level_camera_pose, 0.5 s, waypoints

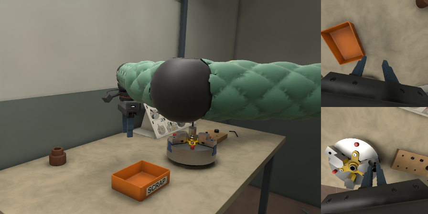R 157 291 1157, 0 100 0, 16 0 99, 11. L -108 299 942, 0 100 0, -41 0 91, 46. Base. Camera 451, 1 21 98, 100 -5 0
R539573539500600500516500599011 L473575486500600500459500591046 B500500500

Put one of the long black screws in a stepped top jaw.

R539577540501600500516500599000
